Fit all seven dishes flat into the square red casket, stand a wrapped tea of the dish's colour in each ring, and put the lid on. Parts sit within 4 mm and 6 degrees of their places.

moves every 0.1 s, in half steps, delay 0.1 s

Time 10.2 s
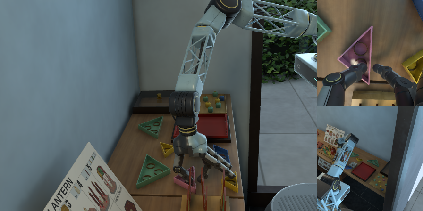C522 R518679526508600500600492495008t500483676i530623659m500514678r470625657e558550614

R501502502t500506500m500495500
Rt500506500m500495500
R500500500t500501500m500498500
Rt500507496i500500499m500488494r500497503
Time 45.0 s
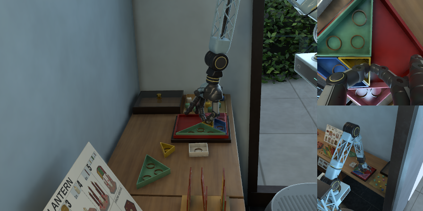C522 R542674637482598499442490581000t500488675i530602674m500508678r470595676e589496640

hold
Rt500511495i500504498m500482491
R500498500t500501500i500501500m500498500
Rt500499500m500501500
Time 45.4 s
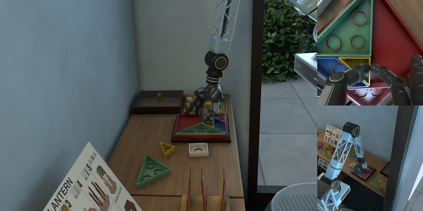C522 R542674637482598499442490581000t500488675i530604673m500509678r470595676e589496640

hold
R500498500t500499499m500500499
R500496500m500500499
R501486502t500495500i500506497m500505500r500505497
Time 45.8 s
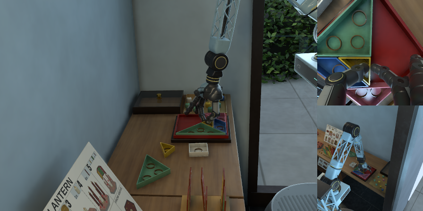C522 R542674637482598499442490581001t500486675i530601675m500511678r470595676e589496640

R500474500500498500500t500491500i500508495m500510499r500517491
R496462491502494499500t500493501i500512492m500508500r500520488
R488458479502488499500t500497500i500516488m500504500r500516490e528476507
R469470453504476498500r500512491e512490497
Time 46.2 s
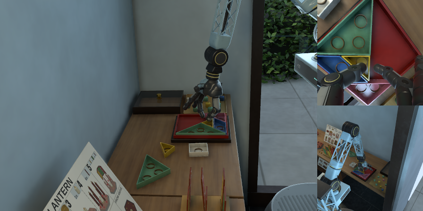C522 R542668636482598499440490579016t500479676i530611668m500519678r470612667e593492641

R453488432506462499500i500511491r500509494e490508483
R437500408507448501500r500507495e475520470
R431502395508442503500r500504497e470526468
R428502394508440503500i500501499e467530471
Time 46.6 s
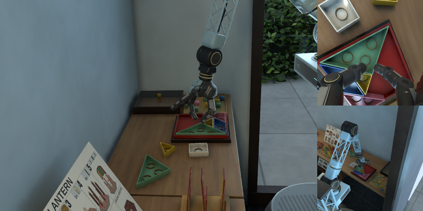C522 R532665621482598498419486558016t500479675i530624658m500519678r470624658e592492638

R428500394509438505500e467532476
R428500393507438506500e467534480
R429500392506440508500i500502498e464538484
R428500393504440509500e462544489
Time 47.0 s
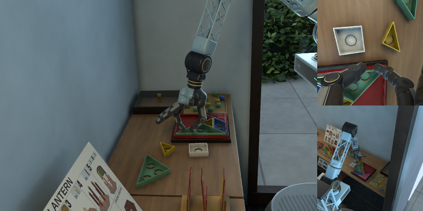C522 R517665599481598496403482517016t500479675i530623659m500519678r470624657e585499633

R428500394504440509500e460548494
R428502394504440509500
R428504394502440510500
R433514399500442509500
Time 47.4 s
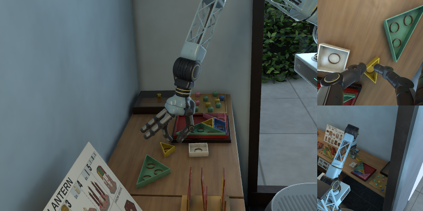C522 R501666574478597490408476469016t500479675i530623659m500519678r470624657e574513631

R439522412500448509500
R454524435499462507500
R472518458498476505500
R487510482
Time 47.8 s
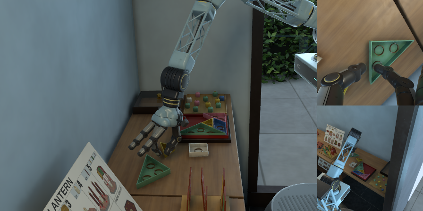C522 R491670560478596484421473445016t500479675i530623659m500519678r470624657e567524631

R496504495499498503500
R500500500499500503500
hold
hold
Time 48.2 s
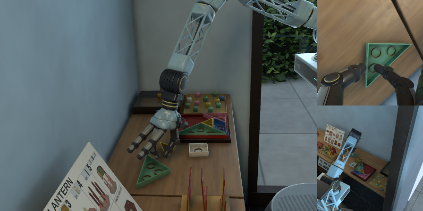C522 R490670558477596483423472443016t500479675i530623659m500519678r470624657e566526631

hold
hold
R501504497
R500510496
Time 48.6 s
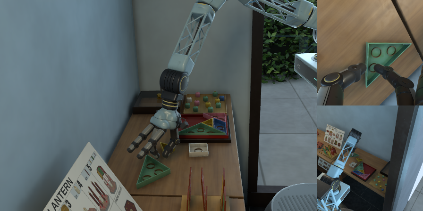C522 R490670558477596483423471443016t500479675i530623659m500519678r470624657e566526631

R498520496
R498528496
R499532498
R501530497t500501500i500502498m500499500
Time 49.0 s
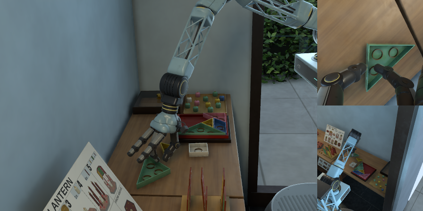C522 R490675557477596483423472443016t500479675i530623659m500519678r470624657e565528629

R500520500t500504500m500496500
R501512502m500496500
R501506502t500504500m500495500
R500504500t500504500m500495500
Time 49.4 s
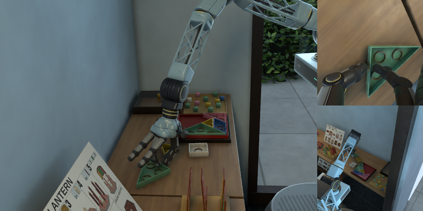C522 R490679557477596483423471443010t500482675i530622660m500516678r470624657e564531628

Rt500504500m500495500
Rt500504500m500495500
Rt500504500m500495500
Rt500499500m500499499
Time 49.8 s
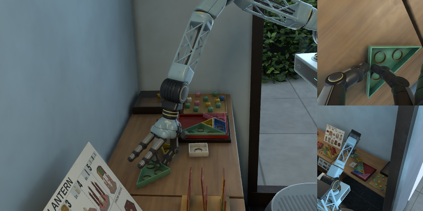C522 R490679557477596483423471443001t500486676i530622660m500511678r470624657e564531627

Rt500506497i500501499m500488494r500498501
Rt500514494i500497502m500477488r500495504
Rt500519490i500494505m500470483r500493506
Ri500493506m500472484r500492506
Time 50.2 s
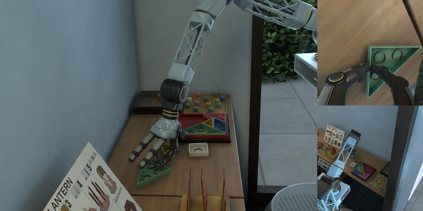C522 R490679557477596483423472443000t500487675i530618663m500508677r470621660e564531627

R500496500t500519491i500495504m500472484r500492506
R500484500i500495503r500492506e501494513
R501468502i500496503r500492505
R502444504t500518491r500492505
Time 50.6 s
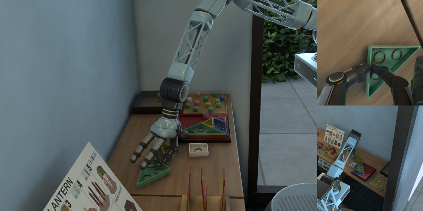C522 R490678557477596483423472443000t500488675i530609670m500508677r470611668e564531628

R504428503i500501499m500471484r500492505
R509434520r500492504
R519456544
R529478572498500501500
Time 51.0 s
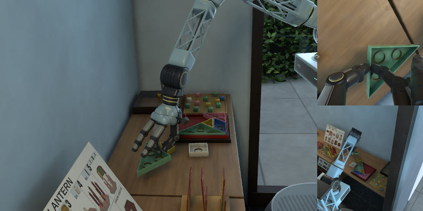C522 R491665560477596483423472443000t500488675i530604673m500508677r470601674e568523632

R541490591r500495502
R548498603e530464570
R547498606
R548500608498500501500
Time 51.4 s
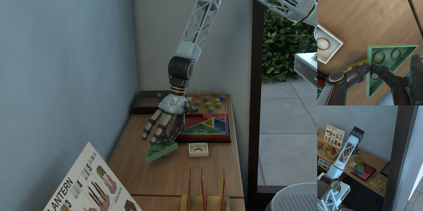C522 R499664579476596483423470443000t500488675i530603673m500508677r470595676e574514643

R548498608
R550498607
R546498609
R548500608497500499500
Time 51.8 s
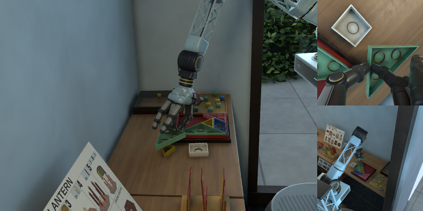C522 R510663604475595482424469443000t500488675i530603673m500508677r470595676e583506659

R548500608498500501500e543486583
R548500608e545490583
R547500606e547492582
R547498604e551494585
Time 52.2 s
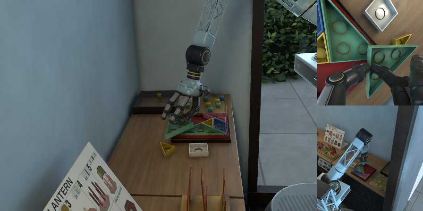C522 R519664623475595481424469443000t500488675i530603673m500508677r470595676e590504672

R545500600498500501500e552498582
R536502581
R527506558
R514510531
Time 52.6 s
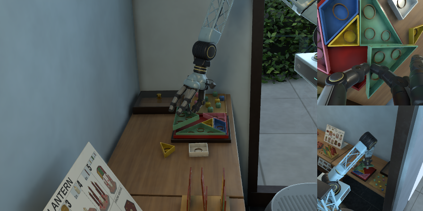C522 R527664643474595481424468443000t500488675i530603673m500508677r470595676e601503689

R506512513
R501510502
hold
hold
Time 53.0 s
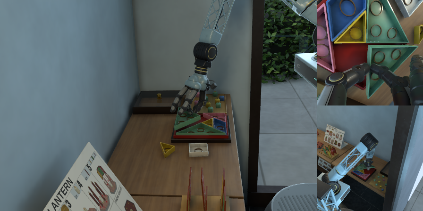C522 R528666645475595481424468443000t500488675i530603673m500508677r470595676e601504690

hold
R500500500
R500504500499500503500
R501508502
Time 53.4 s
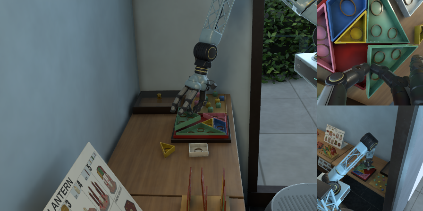C522 R528666645475595481424468443000t500488675i530603673m500508677r470595676e600504690

R501510502497500504500
R499512503
R501512502499500503500
R500510500
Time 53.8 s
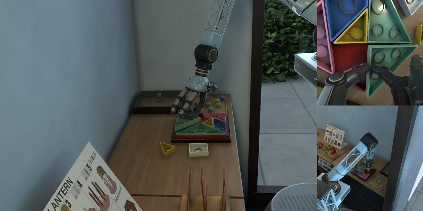C522 R528669645473594480425466444000t500488675i530603673m500508677r470595676e599505689

R504508498
R506504499
R506506499
R504508500
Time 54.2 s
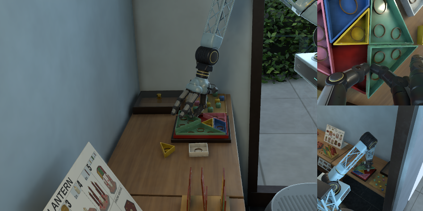C522 R529671645472594480425466444000t500488675i530603673m500508677r470595676e597505686

R502510499
R498510501
R496510497
R496510497
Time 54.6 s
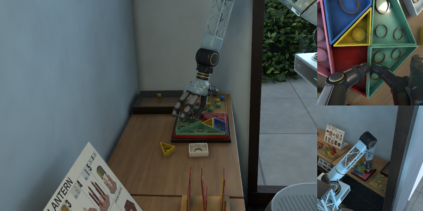C522 R529673645472594480425466444000t500488675i530603673m500508677r470595676e595505684

R499508498
R500504500
hold
hold
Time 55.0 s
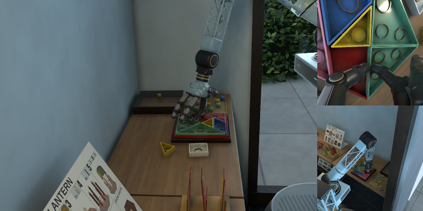C522 R528675645472594480425466444000t500488675i530603673m500508677r470595676e593506683

R500498500
hold
R500500500t500512495i500503498m500481491
R500498500t500503499i500501500m500495498
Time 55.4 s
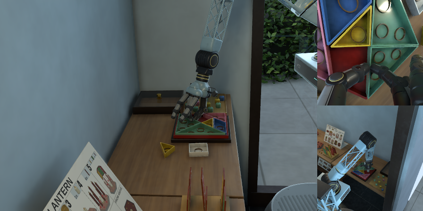C522 R528675645472594480425466444000t500488675i530603673m500509677r470595676e593506683

Rt500499500m500500499
Rm500500499
Rt500499499i500500501m500500499
Ri500498501
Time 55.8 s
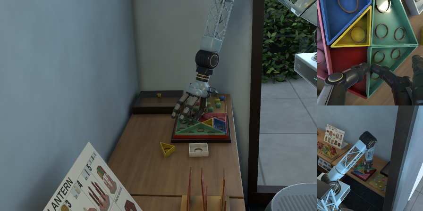C522 R528674645472594480425466444002t500486675i530604673m500511678r470595676e593506683

R500494500t500496500i500502499m500504500r500504498
R500484500t500493500i500509494m500508500r500514493
R500474500t500493501i500512492r500520489
R503462501t500496501i500515489r500519488
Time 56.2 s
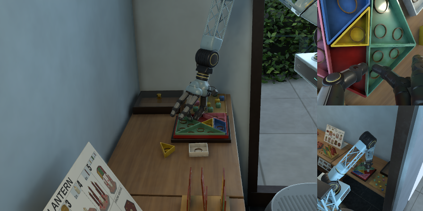C522 R528672645472594480425465444011t500481675i530607671m500516677r470604672e595505684

R501458493500502500500t500499501i500509493r500515489
R503470474501508497500m500500501r500510492e510474473
R506488455501514497500i500505496r500506495e485472430
R508500450501516497500i500505496r500503497e476472405
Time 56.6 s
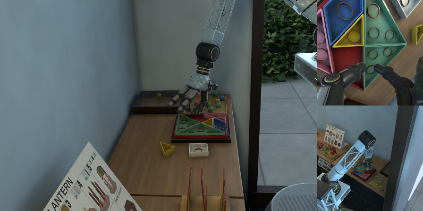C522 R529666640472594481422466448016t500479676i530615665m500519678r470623659e598500680

R507500455501516497500i500505496
R506500457501514497500i500505496
R505498458503514496500i500505496r500501499
R506500457503514496500i500505495
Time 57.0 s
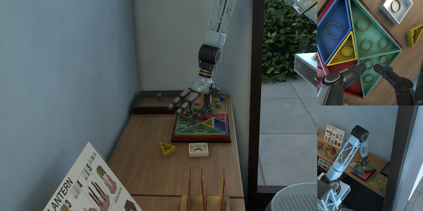C522 R530666632472595484417468455016t500479676i530620661m500518678r470624657e595496665

R506498457502514499500
R507500455502516499500
R506498451504518498500
R505498449503518496500
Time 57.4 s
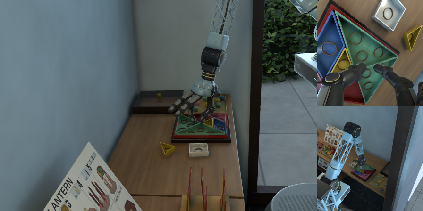C522 R532666622471595489411469466016t500479676i530624657m500518678r470624657e593492640

R508498450501516497500
R508500450501518497500
R510500436503520496500
R510502427503522496500
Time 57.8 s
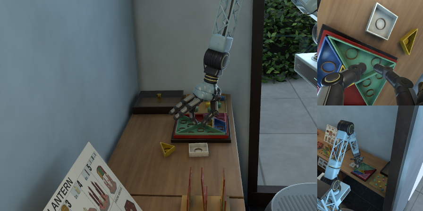C522 R533666613472596492407471476016t500479676i530625657m500518678r470624657e593492628

R511502424503524496500
R511510420502528495500
R510518409500530496500e506518409
R511524415500528496500
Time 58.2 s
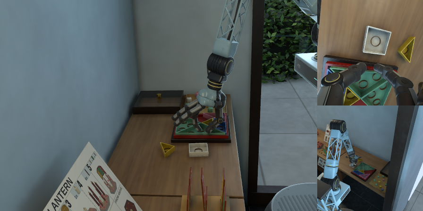C522 R536668594475597499403475496016t500479676i530625657m500518678r470624657e595494605

R508520437501522497500
R506514462
R502504486500504500500
hold
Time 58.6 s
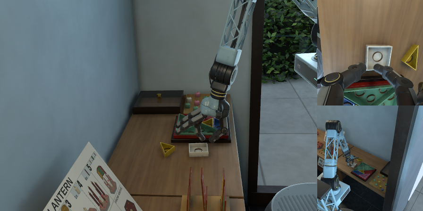C522 R537671585476597502403476506016t500479676i530625657m500518678r470624657e596496597

hold
hold
hold
R499504503
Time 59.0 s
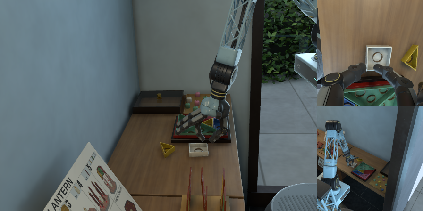C522 R537670585476597502403476507016t500479676i530625657m500518678r470624657e596496596

R498510501
R500522500
R500528500
R500532500
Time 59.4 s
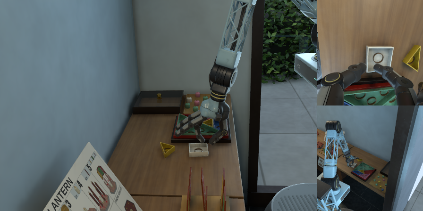C522 R537674585476597502403476507016t500479676i530625657m500518678r470624657e595498595

R500530500t500502500m500498500
R503524501t500505500m500494500
R500512500t500505500
R501506502t500505500m500494500
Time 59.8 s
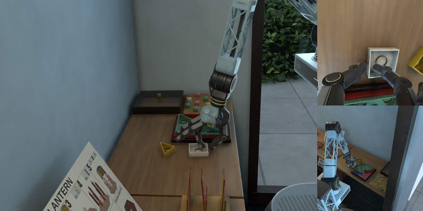C522 R537679585476597502403476507010t500482676i530625657m500515679r470624657e592503590

R501504502t500505500m500494500
Rt500505500m500494500
Rt500505500
Rt500506497i500498502m500488494r500498502
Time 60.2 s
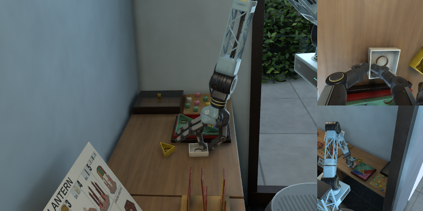C522 R537680585476597502403476507000t500486676i530625657m500510679r470624657e592504589

Rt500514493i500495505m500477487r500494505
Rt500519489i500493506m500468481r500493506
Ri500492506m500470482r500492506
Rt500519490i500492506m500469482r500492506
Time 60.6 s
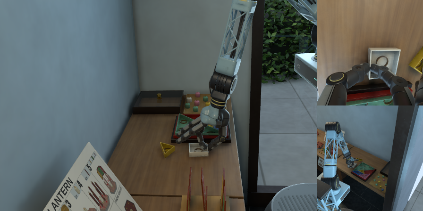C522 R537680585476597502403476507000t500488675i530619662m500508678r470619662e592504589

Rt500519491i500492506r500492506
R500496500i500492505r500492505
R500486500i500492505r500492505
R500470500i500492505r500492505
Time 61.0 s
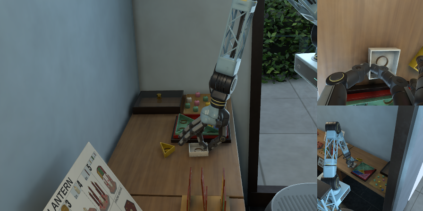C522 R537679585476597502403476507000t500488675i530609669m500508678r470609669e592504589

R499448507500494500500i500492505r500492505
R499432516500486500500i500492504r500492504
R497440532500474500500
R496460539500464500500i500496502r500495502
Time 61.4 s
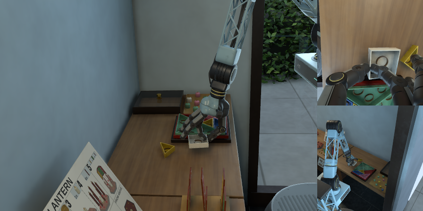C522 R537668587476597500403476500000t500488675i530599675m500508678r470599674e595496598

R497480546499458498500i500496501e489484600
R496490544497458499500
R497498546497460499500
R496502544498460501500e484506598
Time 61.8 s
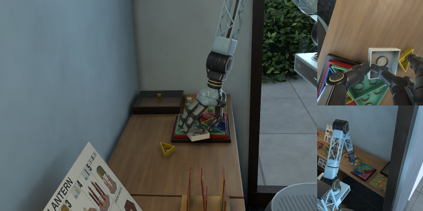C522 R536664596477597493407476472000t500488675i530594676m500508678r470596676e595491617

R496500544500462500500e488508596
R497500541499462498500e490510597
R495500542497462499500
R495500542497462499500e495516606
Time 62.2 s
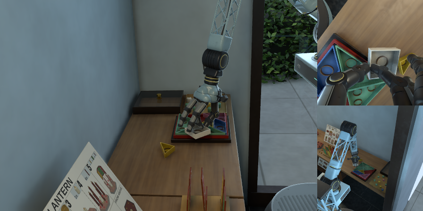C522 R535665605481597487420477445000t500488675i530594676m500508678r470595676e592493640

R495498546498460501500e500518604
R496500544498460501500e503520600
R495500546498456501500e504526604
R493500552499454498500e507528600
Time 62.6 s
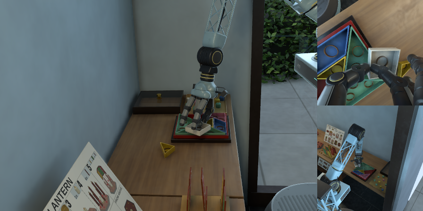C522 R535665614485597482439476424000t500488675i530594676m500508678r470595676e592497660

R495500555499450498500e509532600
R494500554497448499500
R496500557498446501500
R494500562498444501500
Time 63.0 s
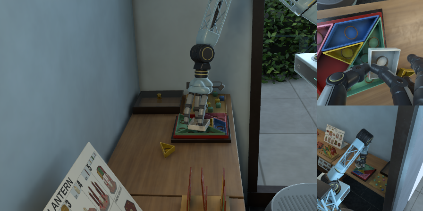C522 R534665624492597478466476409000t500488675i530594676m500508678r470595676e593502676

R492500563500440500500
R492500563499440498500
R492502563499440498500
R492502563500440500500
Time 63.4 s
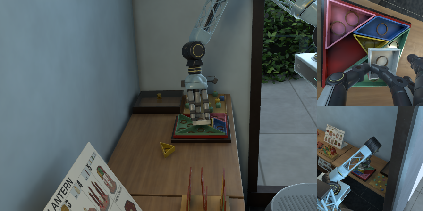C522 R532664637503597476507476403000t500488675i530594676m500508678r470595676e597513697

R493500561500440500500
R492500559500442500500
R493502552500450500500
R497506541500462500500
